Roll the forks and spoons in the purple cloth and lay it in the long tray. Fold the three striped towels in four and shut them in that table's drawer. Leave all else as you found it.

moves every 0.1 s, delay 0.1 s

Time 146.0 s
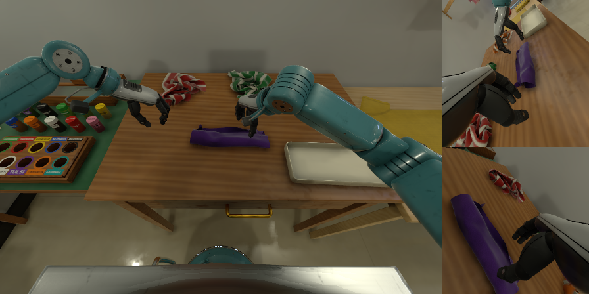C555 R520595336500600501467499594064t515507624i521586626m504586625e594569284 L451588333500600500406500465027t515474625i521432625m504433625e383549273 E500555

R476510498501517500500
R476512498500518500500
R478514498500518500500
R483517499500516500500
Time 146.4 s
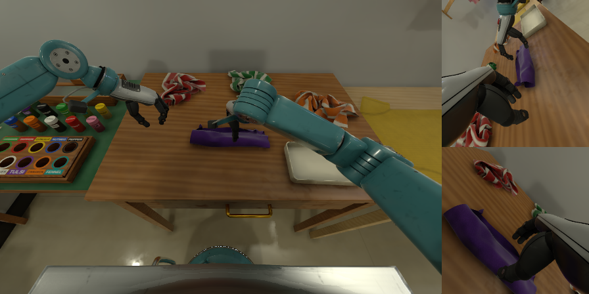C555 R510599335500600501493499600064t515507624i521586626m504586625e580574287 L451587332500600500406500465027t515474625i521432625m504433625e383549272 E500555

R491522499500510499500
R497525500
R500522500501501500500
R500516500
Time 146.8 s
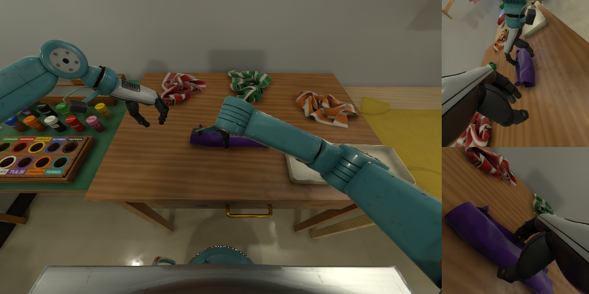C555 R506609335501600501505499600064t515507624i521586626m504586625e572578286 L451587332500600500406500465027t515474625i521432625m504433625e383549272 E500555

R500509500500500500500
hold
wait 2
Rt500506500i500496500m500496500
Rm500495500
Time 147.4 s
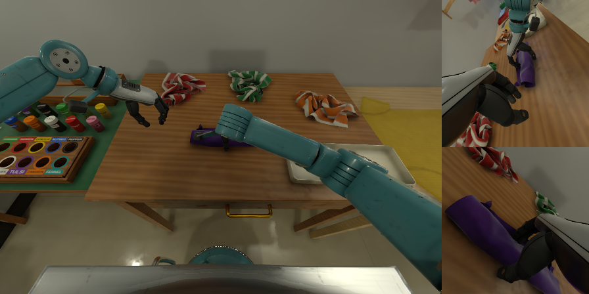C555 R506612335500600502506498600064t515507624i521586626m504586625e573580285 L451587332500600500406500465027t515474625i521432625m504433625e383549272 E500555

Rt500506500i500496500m500495500
Rt500505500i500495500m500495500
Rt500504500m500495500
Rt500504500i500495500m500495500
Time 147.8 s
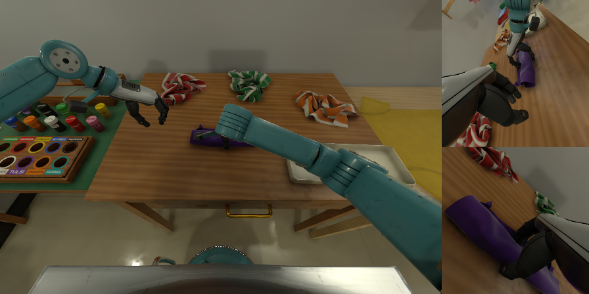C555 R506612335500600502506498600052t515514624i521581626m504580625e573580285 L451587332500600500406500465027t515474625i521432625m504433625e383549272 E500555

Rt500504500i500495500m500495500
Rt500504500i500494500m500495500
Rt500504500i500494500m500495500
Rt500504500i500494500m500495500
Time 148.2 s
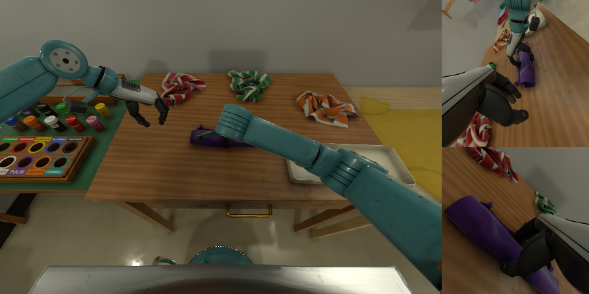C555 R506612335500600502506498600041t515518624i521575626m504574625e573580285 L451587332500600500406500465027t515474625i521432625m504433625e383549272 E500555

Rt500504500i500494500m500495500
Rt500504500i500494500m500495500
Rt500504500i500494500m500495500
Rt500504500i500494500m500495500
